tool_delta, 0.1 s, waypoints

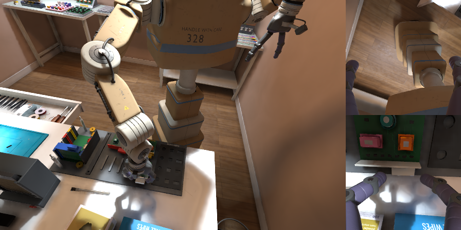R -61 629 243, 0 100 0, 99 0 -14, 48, tips 0 -32 146, 0 32 147. L 381 251 588, 0 100 0, -93 0 -38, 126, tips 0 75 146, 0 -74 147. Base. Camera 689, 8 72 69, 99 -11 0

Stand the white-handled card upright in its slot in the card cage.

R500500500500500500499t500500500i500501500 L500500500500500500500 B501500500
